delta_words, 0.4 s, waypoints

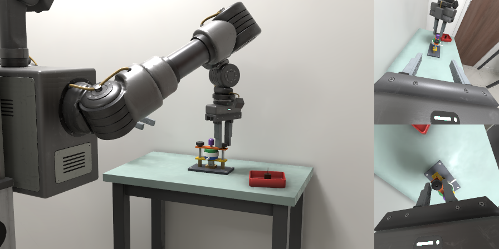R 112 287 1412, 0 100 0, -76 0 -64, 29. L -134 247 1514, 89 26 -37, -38 0 -92, 70. Base. Camera 379, 0 16 99, 100 -1 0

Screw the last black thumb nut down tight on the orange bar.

R up 1 ccw 56 L right 1 tipaway 0 B500500500
